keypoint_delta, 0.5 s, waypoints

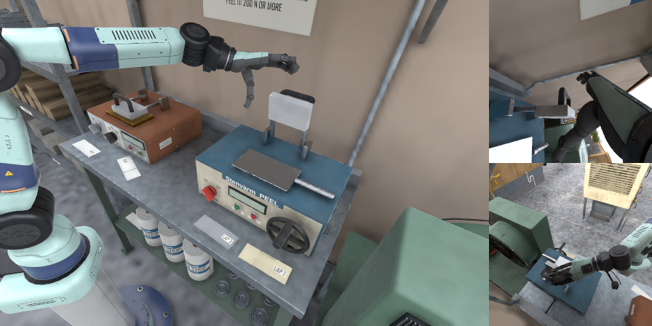R 92 265 632, 62 70 -34, 75 -40 53, 96, tips 15 -36 106, 21 129 107, 4 131 108, -13 130 105, -31 125 84. Camera 1480, 3 64 77, 100 -5 0

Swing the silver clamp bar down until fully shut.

R547555508501500500500499500t500508507i500492508m500491508r500492507l502494508
